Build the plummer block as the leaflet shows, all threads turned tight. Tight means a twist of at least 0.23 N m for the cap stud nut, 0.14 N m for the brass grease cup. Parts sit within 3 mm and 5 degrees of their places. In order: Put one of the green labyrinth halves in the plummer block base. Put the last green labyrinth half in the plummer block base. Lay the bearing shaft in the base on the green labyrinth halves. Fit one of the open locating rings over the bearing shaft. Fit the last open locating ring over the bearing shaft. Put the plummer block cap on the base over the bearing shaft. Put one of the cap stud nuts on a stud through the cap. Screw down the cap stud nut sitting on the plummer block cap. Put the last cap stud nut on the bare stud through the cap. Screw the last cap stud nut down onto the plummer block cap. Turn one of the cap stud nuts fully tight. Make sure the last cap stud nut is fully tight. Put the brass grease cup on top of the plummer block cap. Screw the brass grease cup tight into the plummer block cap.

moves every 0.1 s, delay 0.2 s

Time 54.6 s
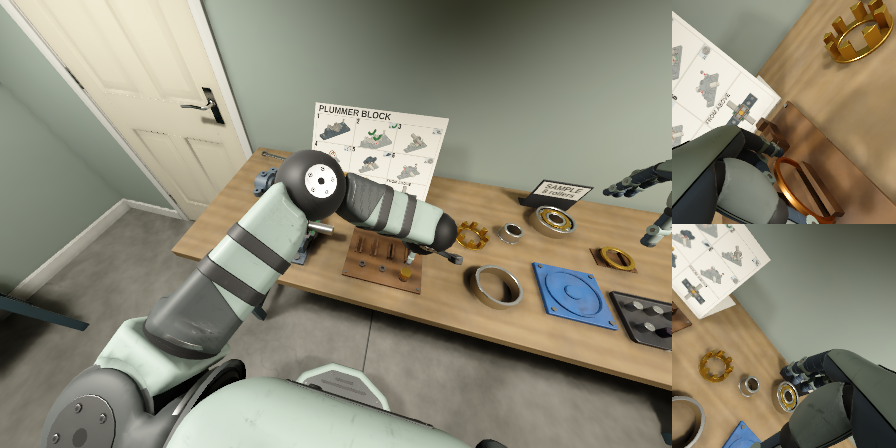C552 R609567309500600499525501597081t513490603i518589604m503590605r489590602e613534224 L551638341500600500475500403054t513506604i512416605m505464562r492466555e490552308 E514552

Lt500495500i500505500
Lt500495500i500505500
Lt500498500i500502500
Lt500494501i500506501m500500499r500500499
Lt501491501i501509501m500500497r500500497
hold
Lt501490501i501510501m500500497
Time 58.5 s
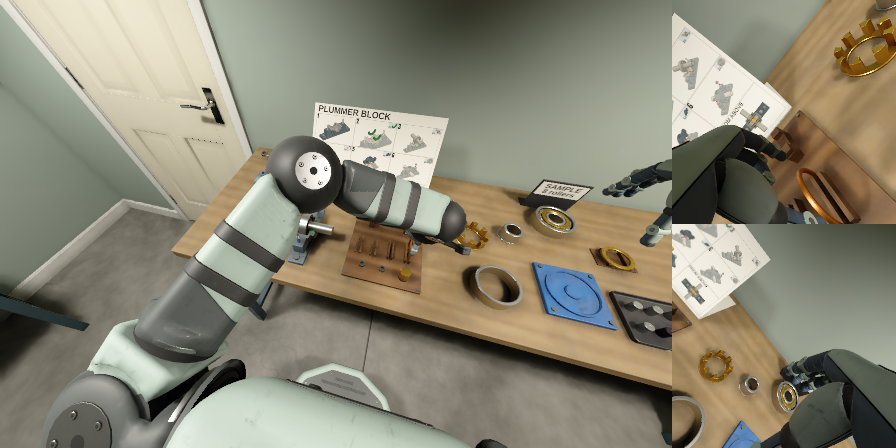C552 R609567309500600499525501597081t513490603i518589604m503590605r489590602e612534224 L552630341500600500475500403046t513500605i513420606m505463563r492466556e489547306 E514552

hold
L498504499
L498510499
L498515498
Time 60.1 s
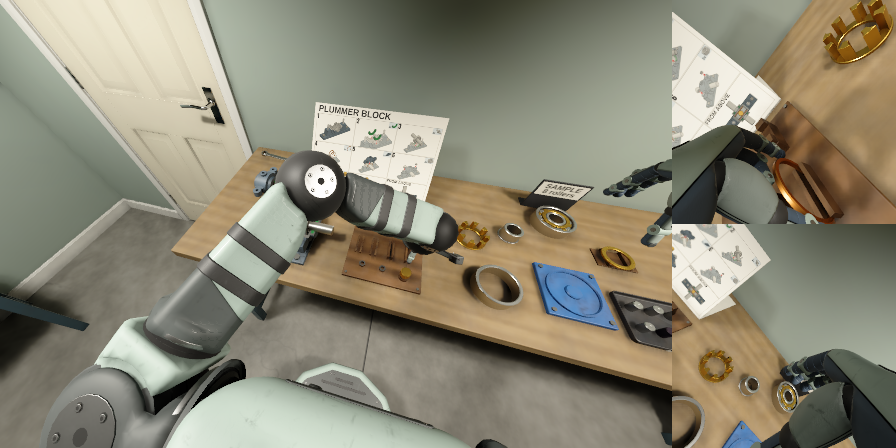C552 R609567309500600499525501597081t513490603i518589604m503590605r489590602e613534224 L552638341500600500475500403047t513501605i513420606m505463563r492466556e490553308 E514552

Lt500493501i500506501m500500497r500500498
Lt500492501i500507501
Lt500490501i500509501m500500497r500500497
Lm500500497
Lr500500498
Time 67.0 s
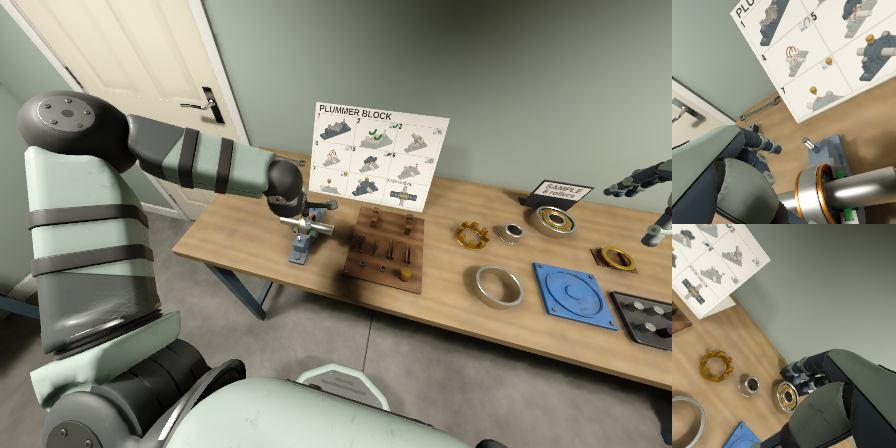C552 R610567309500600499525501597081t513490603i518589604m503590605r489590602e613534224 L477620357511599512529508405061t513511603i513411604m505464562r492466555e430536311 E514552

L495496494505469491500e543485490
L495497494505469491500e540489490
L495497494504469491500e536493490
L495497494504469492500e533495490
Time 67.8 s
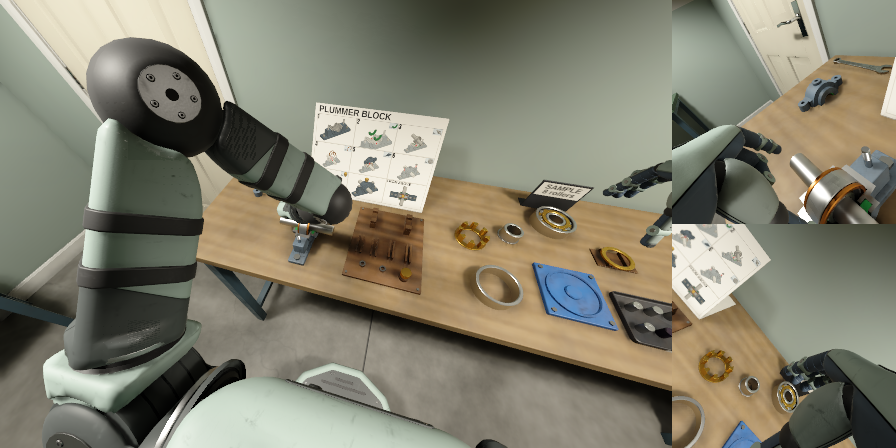C552 R610567309500600499525501597081t513490603i518589604m503590605r489590602e613534224 L474617354512592537593503463061t513511603i513411604m505464562r492466555e462525303 E514552

L498500499
hold
hold
hold
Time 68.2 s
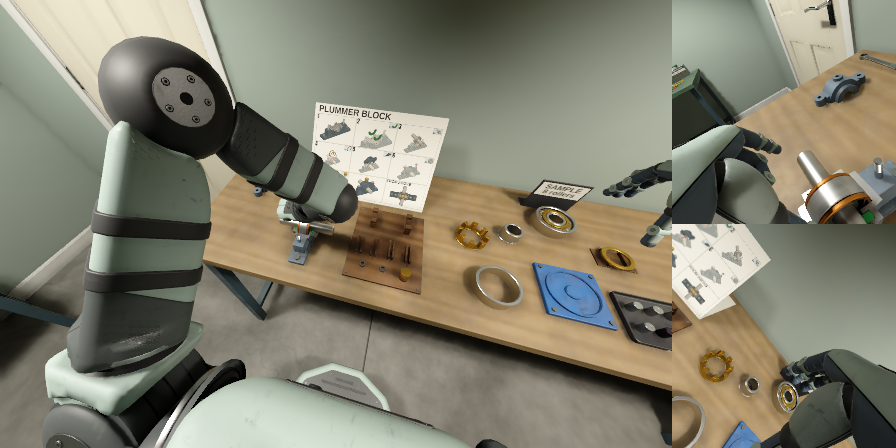C552 R610567309500600499524501597081t513490603i518589604m503590605r489590602e613534224 L473617353511591541597500475061t513511603i513411604m505464562r492466555e464525302 E514552

hold
B502502500
B510509500
B522519500
B532526500
B534528500
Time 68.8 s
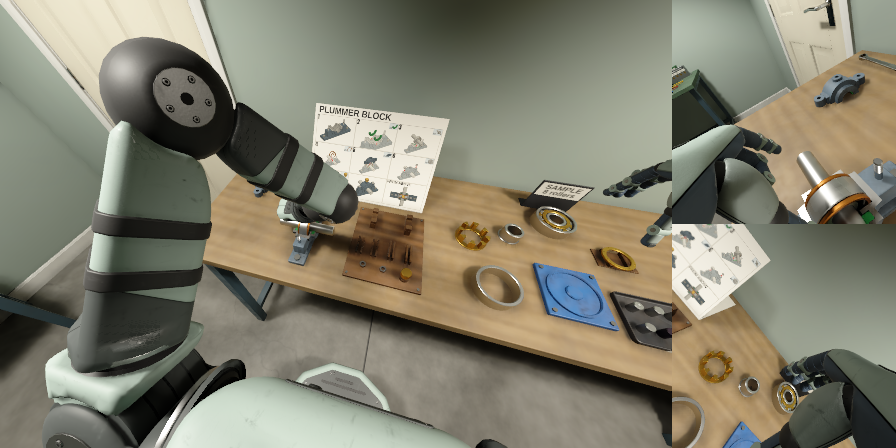C552 R610567309499600500525501597081t513490603i518589604m503590605r489590602e612534225 L473617354510591541597500475061t513511603i513411604m505464562r492466555e463525304 E514552

B527523500
B515513500
hold
hold
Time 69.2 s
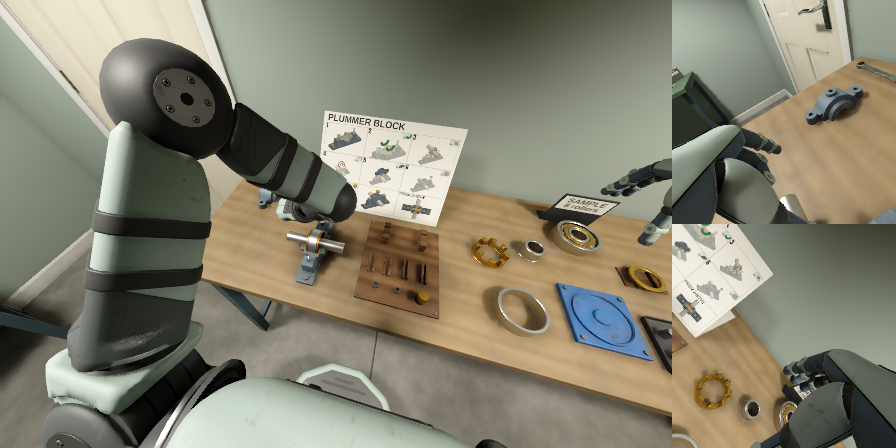C553 R610567309500600498524502597081t513490603i518589604m503590605r489590602e614534222 L473618353511591540597499475061t513511603i513411604m505464562r492466555e465525300 E514552

hold
hold
hold
hold
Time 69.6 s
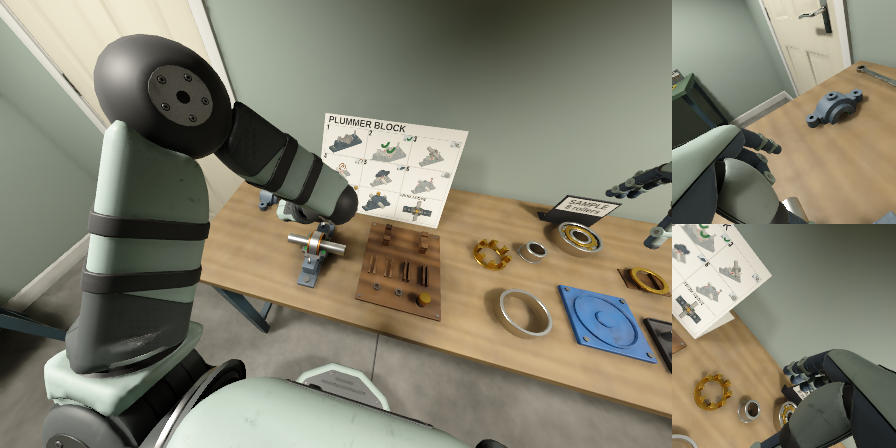C552 R610566308500600500525500597081t513490603i518589604m503590605r489590602e613535224 L473616353511590541597500475061t513511603i513411604m505464562r492466555e464524303 E514552

hold
hold
hold
hold
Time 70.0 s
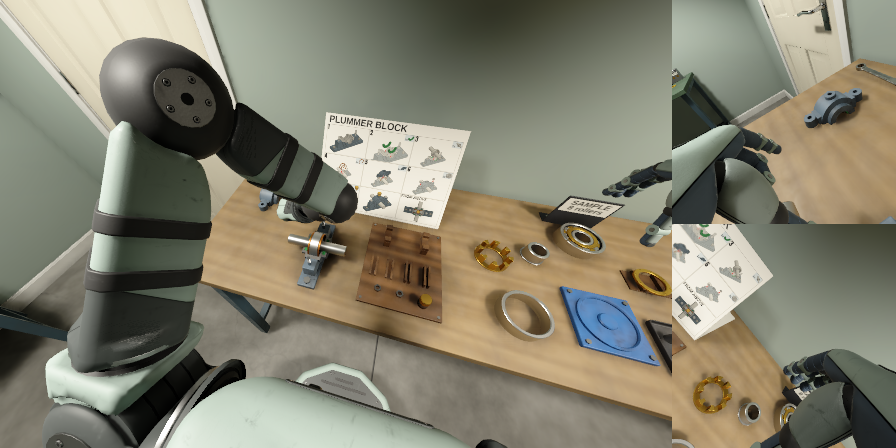C552 R610567308500600499525501597081t513490603i518589604m503590605r489590602e613534223 L474617353511591541597500475061t513511603i513411604m505464562r492466555e465525301 E514552

L497501502
L492502510
L485502519
L477503531500501500500
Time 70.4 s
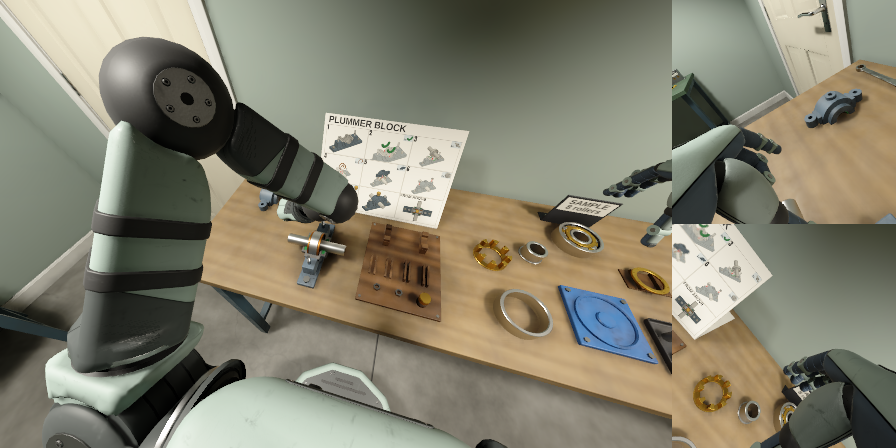C552 R610567309500600499524501597081t513490603i518589604m503590605r489590602e613534224 L473617354511591541597500475061t513511603i513411604m505464562r492466555e464525303 E514552

L471505540500502500500
L468506544
L467505546501501499500
L468505546501501499500
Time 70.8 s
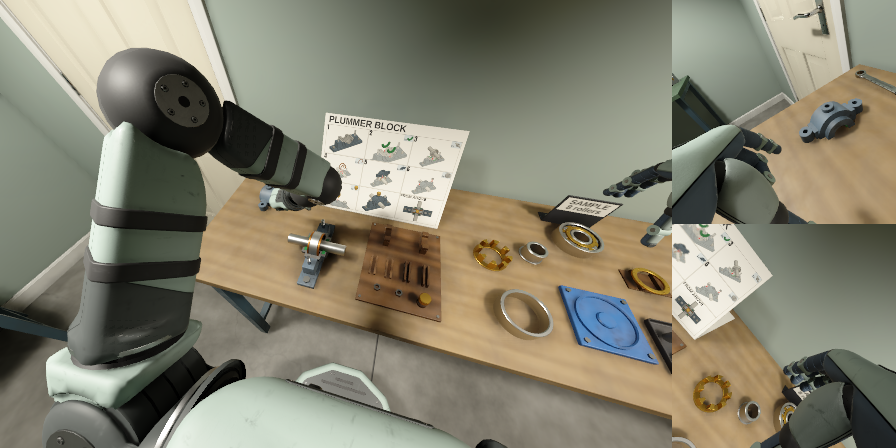C552 R610567309500600499525501597081t513490603i518589604m503590605r489590602e613534224 L465619366511591540596500474061t513511603i513411604m505464562r492466555e458528307 E514552

L468505545501502500500
L468506544
L468508544
L469515542500501500500
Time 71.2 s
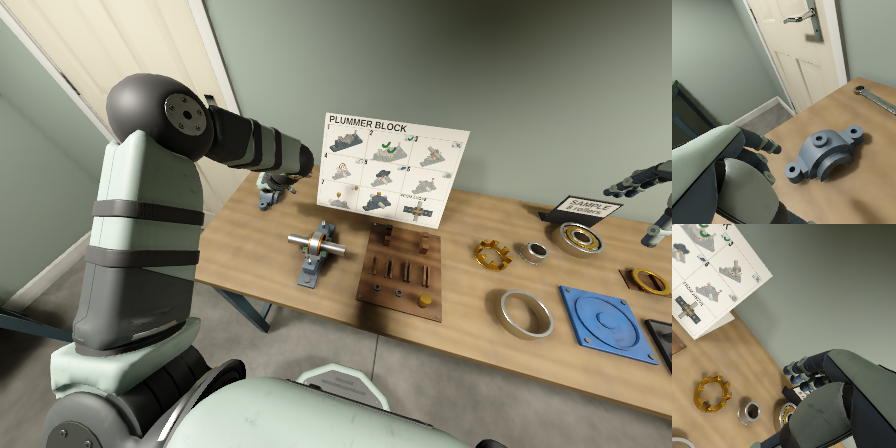C552 R610567308500600499525501597081t513490603i518589604m503590605r489590602e613534223 L452621385512591540596500472061t513511603i513411604m505464562r492466555e452535313 E514552

L473522536
L484526521501501499500
L494525506
L499515499
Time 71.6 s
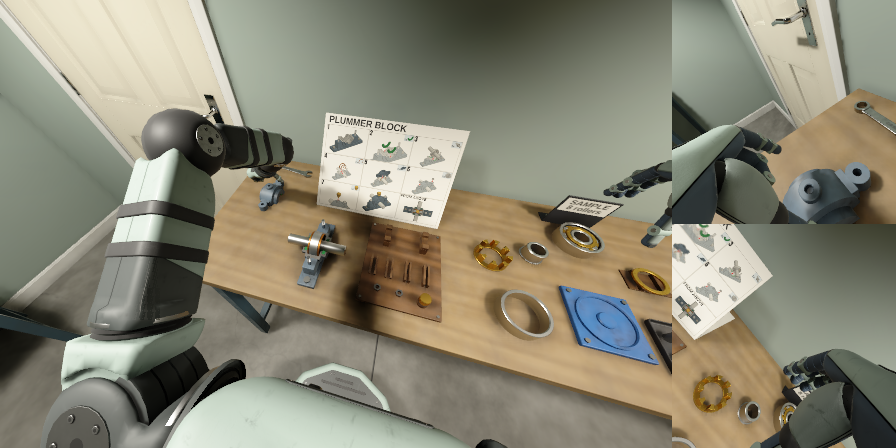C552 R610567308500600499525501597081t513490603i518589604m503590605r489590602e613535223 L439627402512591540596500470061t513511603i513411604m505464562r492466555e449547319 E514552

hold
hold
hold
hold
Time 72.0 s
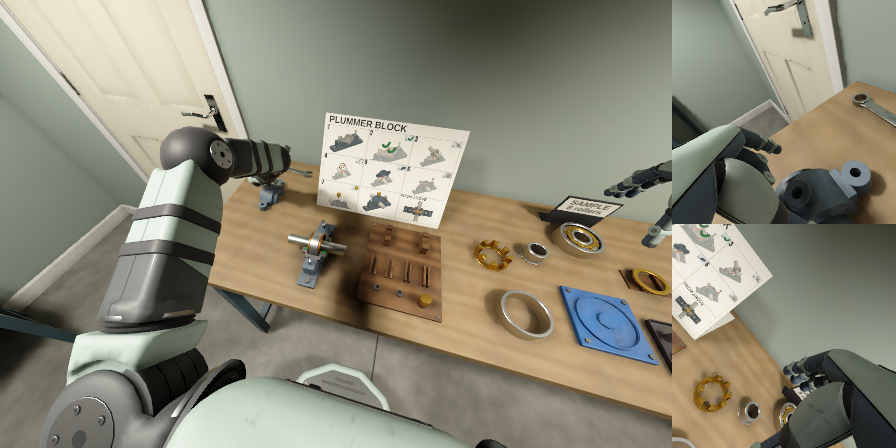C552 R610567308500600499525501597081t513490603i518589604m503590605r489590602e613535223 L438634404513591540595500470061t513511603i513411604m505464562r492466555e449552321 E514552

hold
Li502500500m499499509
Li505500500m499488529
Li506500501m499469540
Li505500500m501451533
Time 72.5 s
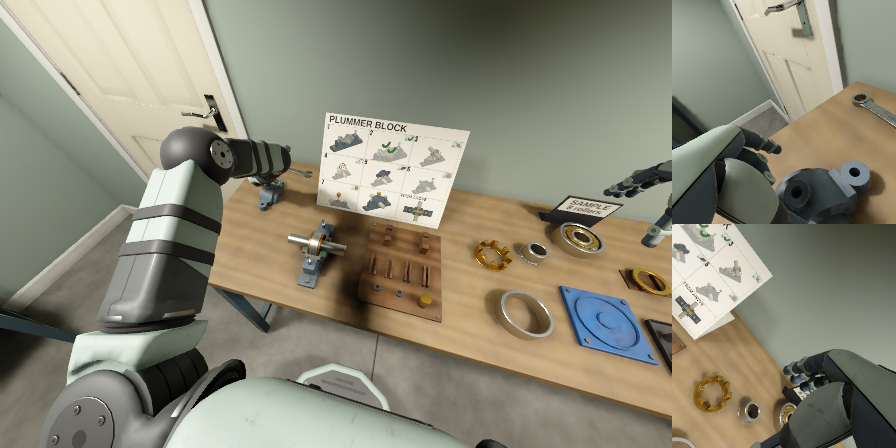C552 R610567308500600499525501597081t513490603i518589604m503590605r489590602e613535223 L438634404513591540595500470061t513511603i513411604m505464564r492466555e449552321 E514552

Lm501461516
Lm501475502
Li501499500m500488499
Lm500493500
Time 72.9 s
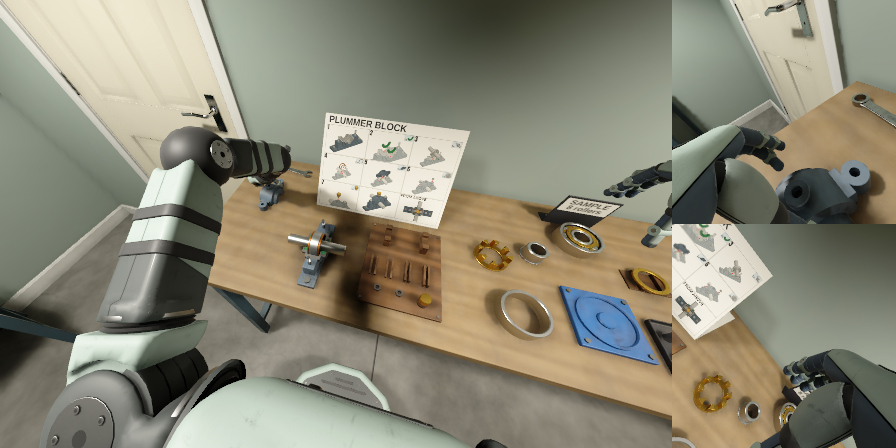C552 R610567308500600499525501597081t513490603i518589604m503590605r489590602e613534223 L438634404513591540595500470081t513511603i519412604m505422606r492466555e449552321 E514552

hold
L499500499
L499505498
L500511497
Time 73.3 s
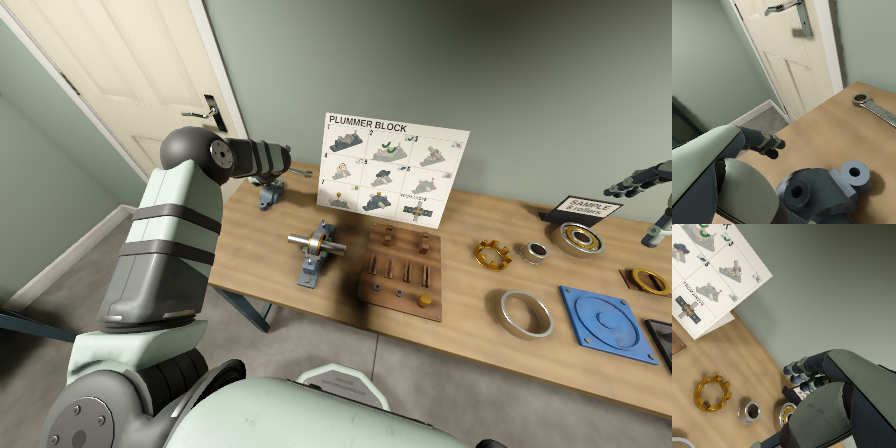C552 R610567308500600499525501597081t513490603i518589604m503590605r489590602e613534223 L438634404513591541595500470081t513511603i520410604m505410605r492466555e449552321 E514552

L500516496500500501500
L500518497
L499516498500500500500
L499512499
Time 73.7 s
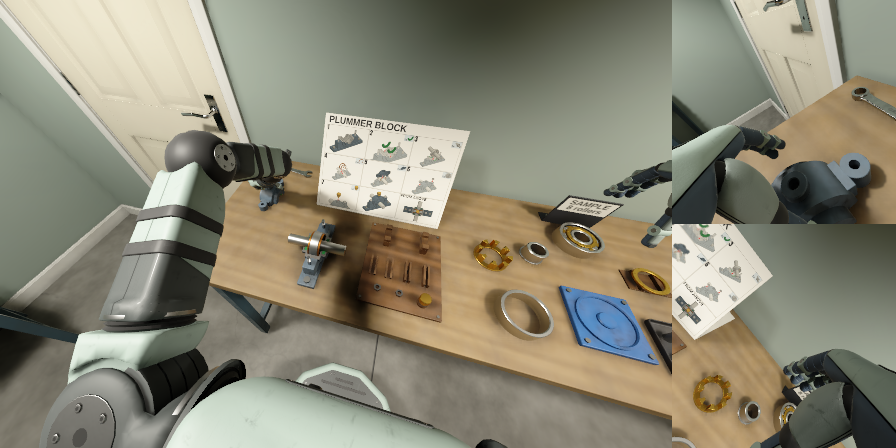C552 R610567308500600499525501597081t513490603i518589604m503590605r489590602e613534223 L438638404513591540595500470081t513511603i520410604m505410605r492466555e449555322 E514552

hold
hold
hold
Lt500492501i500507501m500504500
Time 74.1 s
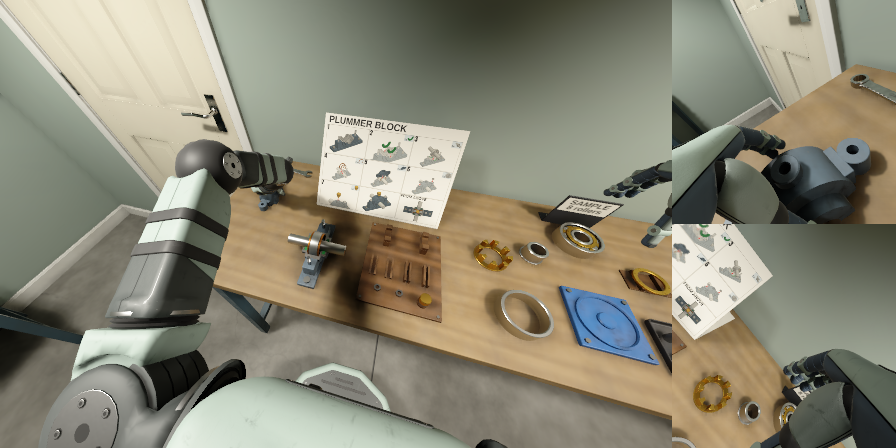C552 R610567308500600499525501597081t513490603i518589604m503590605r489590602e613534223 L438644403512591540595500470081t513511603i520410604m505410605r492466555e450559323 E514552

Lt500490501i500509501m500505500
L499500499t500491501i500508501m500505500
Lt500493500i500506500m500505500
Lt500493500i500506500m500505500
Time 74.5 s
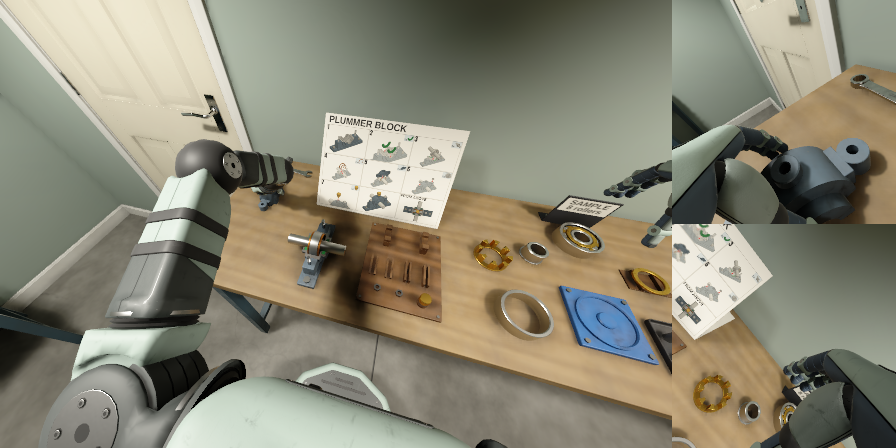C552 R610567308500600499525501597081t513490603i518589604m503590605r489590602e613535223 L438644404512591540595500470075t513503604i520418605m505414605r492466555e450558323 E514552

Lt500498500m500505500
Li500501500m500505500
Lm500505500
Lm500505500
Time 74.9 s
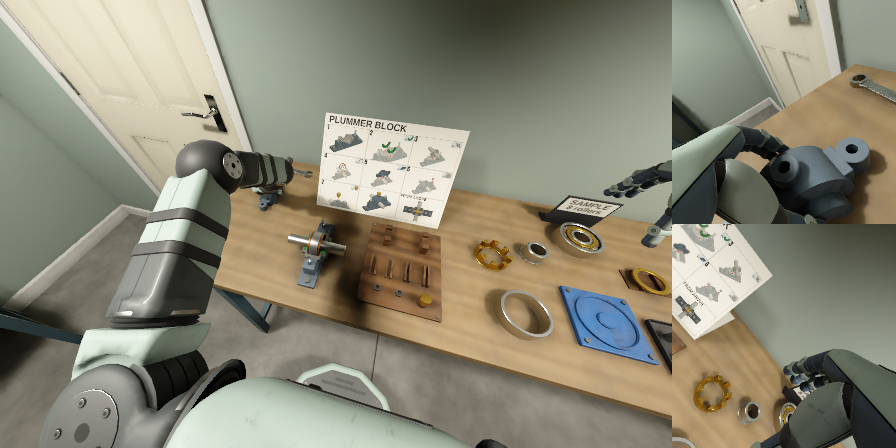C552 R610567308500600499525501597081t513490603i518589604m503590605r489590602e613535223 L438644403512591540595500470067t513500604i520421605m505420605r492466555e450559323 E514552

Lt500490501i500505501m500503500
Lt501475499i499513500m500509499r500500498
Lt502462495i499519500m500516498
Lt502459492i498521499m500519497r500500497
Lt503459492i498522499
L499499499m500519497r500500498
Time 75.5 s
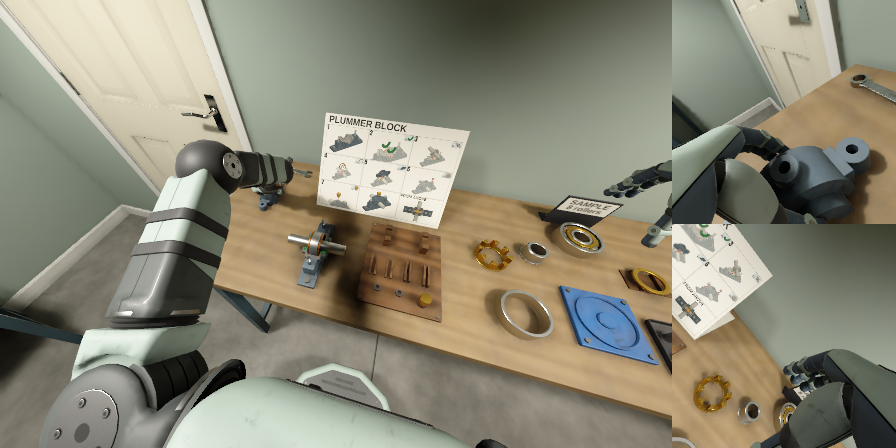C552 R610567308500600499525501597081t513490603i518589604m503590605r489590602e613535223 L438644403513591540595500470063t513498604i520423605m505422605r492466554e450559323 E514552

Lr500500498
Lr500500498
hold
Lr500500498
L499494499
L499484499
L499469499r500499498
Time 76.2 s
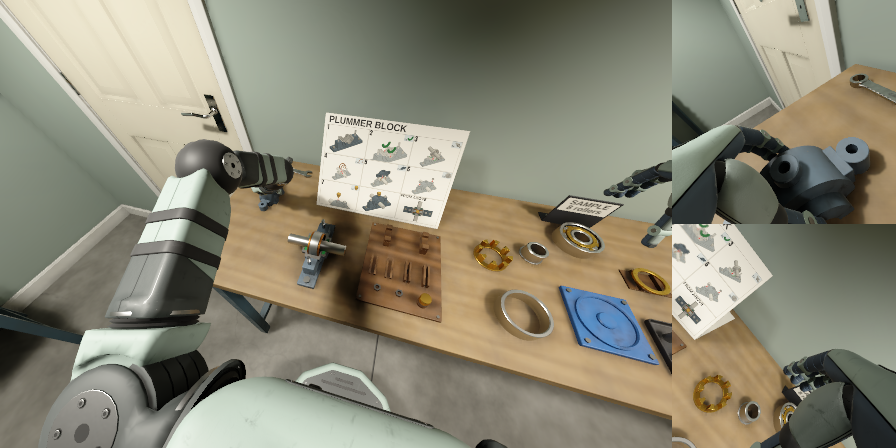C552 R610567308500600499525501597081t513490603i518589604m503590605r489590602e613535223 L438644403513591540595500470063t513498605i520423605m505422605r492466550e450558323 E514552

L500452499
L503443492
L509446483
L517459474m500520497r499499499
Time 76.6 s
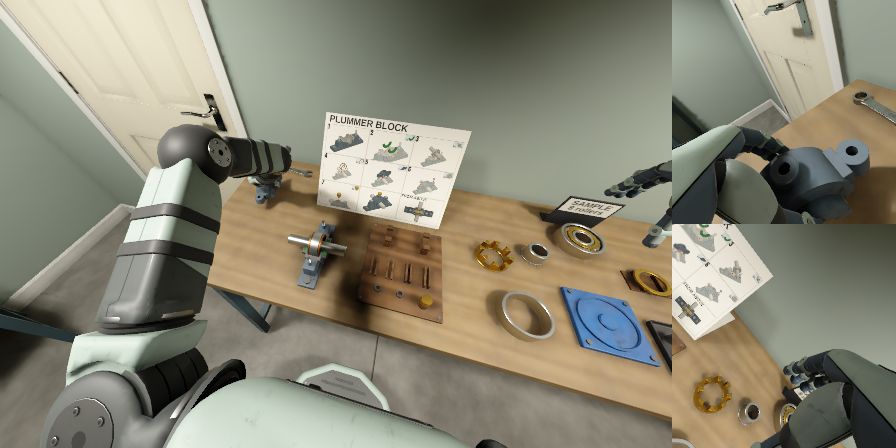C552 R610567308500600499525501597081t513490603i518589604m503590605r489590602e614534222 L438632403513591540595500470063t511497605i520422605m505422605r492465548e449551320 E514552

L523474467500499500500
L527485461
L528492458500499501500
L528494458500499500500
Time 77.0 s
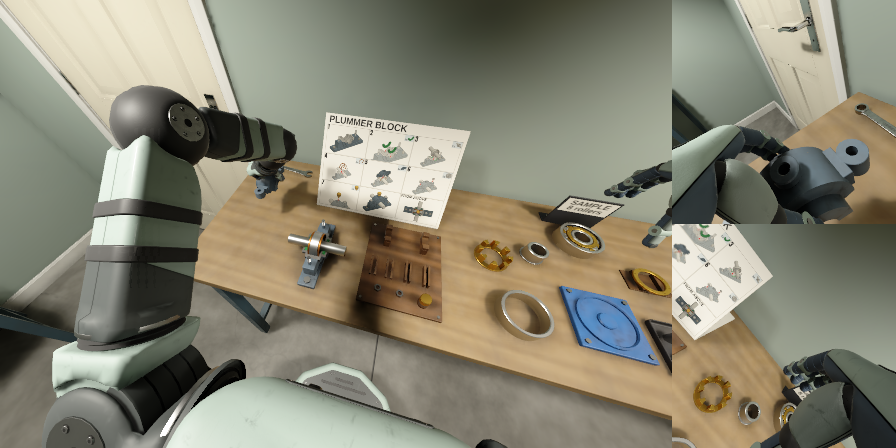C552 R610567308500600499525501597081t513490603i518589604m503590605r489590602e613534223 L446618392512591540596500471063t511497605i519422605m505422605r491464547e449537314 E514552

L527495458500498500500
L527495458t506461492
L527496457
L527495458500499500500
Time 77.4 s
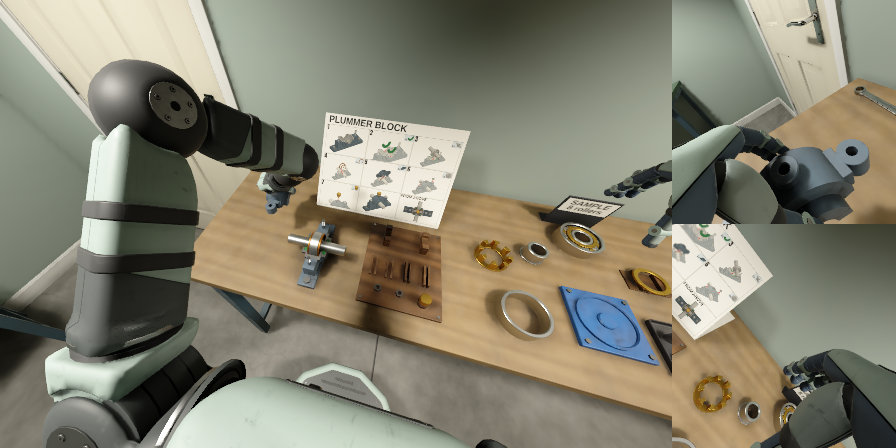C552 R610567308500600499525501597081t513490603i518589604m503590605r489590602e613534223 L458618376511591541596500473063t511497605i519422605m505422605r491464546e453530309 E514552

L527496458
L524496462499499500500
L518496470499499500500
L510496481500499500500
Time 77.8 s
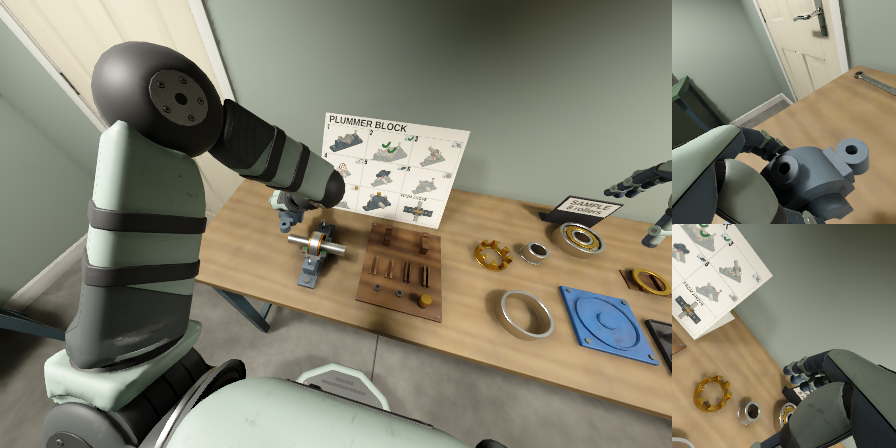C552 R610567308500600499525501597081t513490603i518589604m503590605r489590602e613534223 L470617359511591541596500473063t512497605i519422605m505422605r491464546e461526304 E514552

L503496491
hold
hold
hold
